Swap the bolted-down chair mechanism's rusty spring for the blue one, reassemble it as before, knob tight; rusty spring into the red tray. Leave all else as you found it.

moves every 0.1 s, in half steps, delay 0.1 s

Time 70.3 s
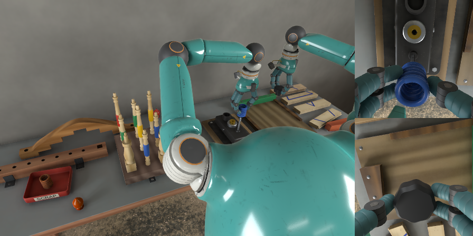C538 R616634479500600500475500597038t500472645i512526646m488527646e669590429 L569640448500600500594500535026t500522645i512480646m488478647e499573422

hold
L500506500
L500516500
L499530503
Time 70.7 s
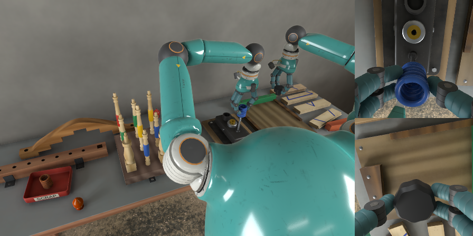C538 R616634479500600500475500597038t500472645i512526646m488527646e669590429 L569642448500600500594500535026t500522645i512480646m488478647e499574423

L499542503
L500548500
L500552500
L500552500
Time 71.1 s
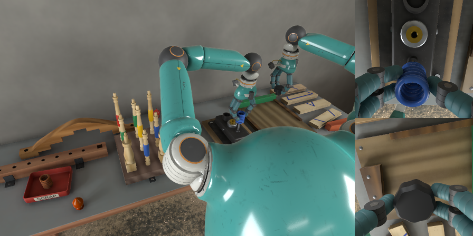C538 R616634479500600500475500597038t500472645i512526646m488527646e669590429 L569652449500600500594500535026t500522645i512480646m488478647e499579425

L500546500
L500532500
L500520500
L500508500
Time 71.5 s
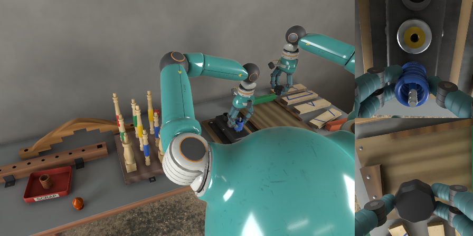C538 R616634479500600500475500597038t500472645i512526646m488527646e669590429 L569659449500600500594500535026t500522645i512480646m488478647e500583426

hold
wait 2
L500500500
L500504500
L500506500
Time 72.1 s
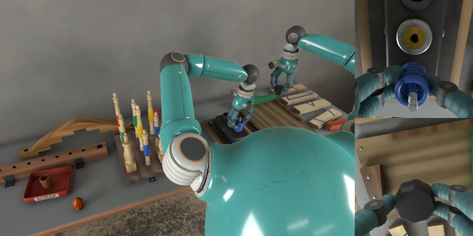C538 R616634479500600500475500597038t500472645i512526646m488527646e669590429 L569660449500600500594500535026t500522645i512480646m488478647e500584426

L500508500
L500508500
L500508500
L500508500
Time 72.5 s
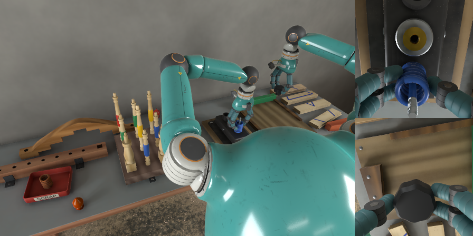C538 R616634479500600500475500597038t500472645i512526646m488527646e669590429 L569662449500600500594500535026t500522645i512480646m488478646e500585427

L500510500
L500512500
L499498498i500510497
hold
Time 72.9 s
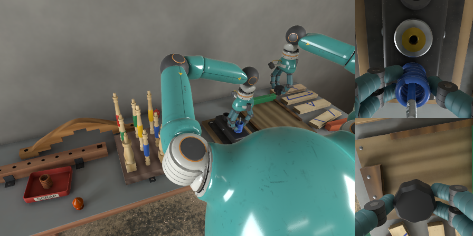C538 R616633479500600500475500597038t500472645i512526646m488527646e669590429 L569662449500600501594499535026t500522645i512480646m488478646e500585427

L500500500
hold
hold
hold
L500502500500498500500t500492498i500505499m500508498
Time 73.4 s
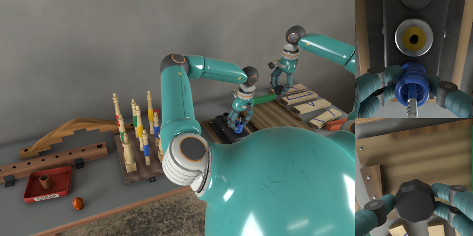C538 R616634479500600500475500597038t500472645i512526646m488527646e669590429 L569662449500600500594500535026t500522645i512480646m488478646e500585427

Lt500499500i500501500m500501500
Lt500501500i500499500m500498500
Lt500502500i500497500m500497500
Lt500503500i500496500m500496500
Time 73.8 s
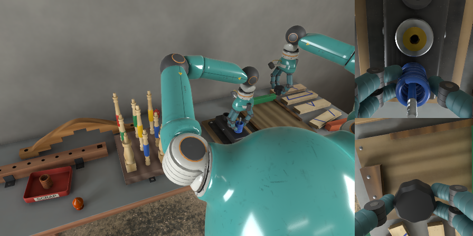C538 R616634479500600500475500597038t500472645i512526646m488527646e669590429 L569662449500600500593500536030t500524645i512479646m488476647e500585427

L498500501t500508500i500490500m500492500
L498498505t500511500i500488500m500490500
L496496512
L492496523
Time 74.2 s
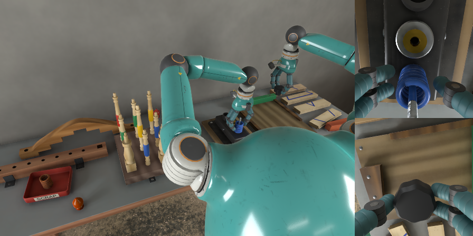C538 R616634479500600500475500597038t500472645i512526646m488527646e669590429 L569662450500600500593500536049t500534646i512468646m488467647e500585427

L487494531
L484494535
L484498535
L489506526
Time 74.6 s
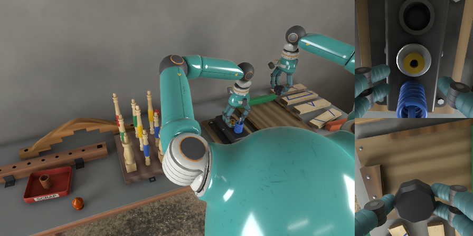C538 R616634479500600500475500597038t500472645i512526646m488527646e669590429 L566661456500600500593500536053t500536645i512466646m488465647e499586427

L494514518
L497522508
L499524503t500496500i500504500m500504500
L500518500t500495500i500505500m500505500
